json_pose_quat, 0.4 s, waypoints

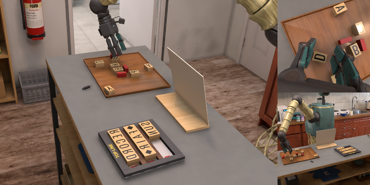R 538 -771 73, -28 32 -90, 75 66 1, 50. Base. Camera 1303 588 752, -47 -72 -51, -85 53 4
{"arm": {"position": [0.538, -0.771, 0.073], "rotation": [0.198, -0.400, -0.890, -0.092], "gripper": 0.050}, "base": [0.000, 0.000, 0.000]}

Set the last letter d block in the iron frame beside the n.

{"arm": {"position": [0.537, -0.772, 0.073], "rotation": [0.196, -0.399, -0.891, -0.090]}}
